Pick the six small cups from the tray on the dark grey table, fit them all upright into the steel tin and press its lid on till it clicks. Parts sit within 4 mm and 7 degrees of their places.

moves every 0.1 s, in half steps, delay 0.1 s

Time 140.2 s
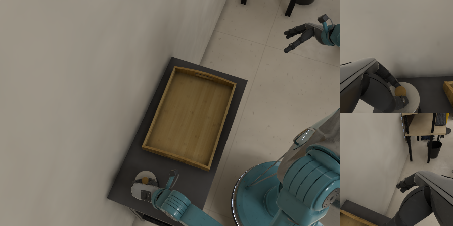C567 R591751422422562493525542587096t515488623i521606624m504606625e672761384 L466796311497586552600501505009t517471624i516438626m506455562e553753247

L502520499
L502524499t500484496
L502528499
L497502499500500500500
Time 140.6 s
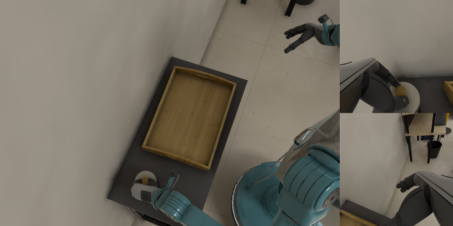C567 R591751422422562493525542587096t515488623i521606624m504606625e672761384 L466797311496585552600501505009t518471624i517439625m506455562e553753247

L500500500499500498500
hold
hold
hold
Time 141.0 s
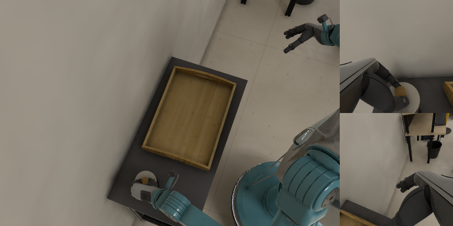C567 R591751422422562493525542587096t515488623i521606624m504606625e672761384 L466796311497585552600501505010t517472624i516439625m506455562e553753247

hold
L502504499499500498500t500484496
L502502499t500492498i501507498
L502502499t500501500i500501500
Li500499500
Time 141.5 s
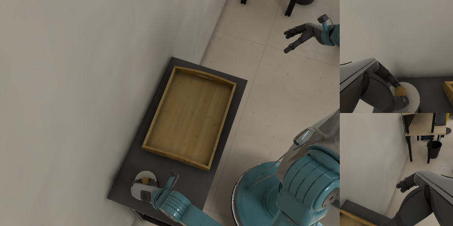C567 R591751422422562493525542587096t515488623i521606624m504606625e672761384 L466796311497586552600500505011t517472624i516437626m506455562e553753247

L502502499t500502500i500499500
Lt500502500i500498500
Lt500504500i500498500
Lt499507500i499491499m500501505
L500496500t499505500i499490499m500502507
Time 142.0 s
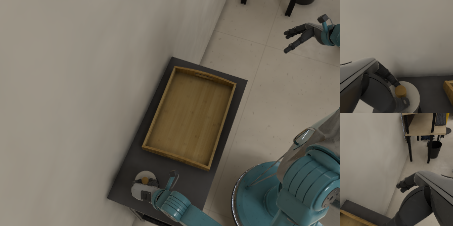C567 R591751422422562492525542587096t515488623i521606624m504606625e672761384 L466797311497586551600500505017t517476624i516434626m506455563e553753247

L500484500i499492499m500501508
L502470499t499500500i500498500m500500506
L515452497m500500505
L532438494t499503500i500498501
